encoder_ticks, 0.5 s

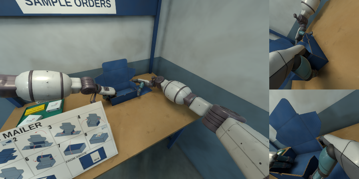R joints 89 25 -69 60 130 -48 -7, 857 58 40, -44 77 -46, 87 49 0, 119, tips 19 -38 134, 29 148 142, 5 144 144. L joints 125 58 -119 110 61 -29 4, 740 236 26, 29 18 -94, -52 85 0, 13, tips 21 -43 153, 30 -77 154, 6 -76 154. Torso joints 424. Base. Head 3 40. Camera 226 4 567, 76 4 -64, 5 -100 0
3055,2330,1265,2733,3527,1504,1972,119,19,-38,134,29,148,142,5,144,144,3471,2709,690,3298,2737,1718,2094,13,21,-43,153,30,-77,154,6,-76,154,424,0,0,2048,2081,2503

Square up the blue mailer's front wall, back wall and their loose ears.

3051,2337,1263,2753,3522,1519,1981,119,21,-42,132,30,150,138,5,149,141,3469,2708,693,3299,2732,1716,2101,0,23,-57,149,30,-74,152,6,-72,152,424,0,0,2048,2081,2503
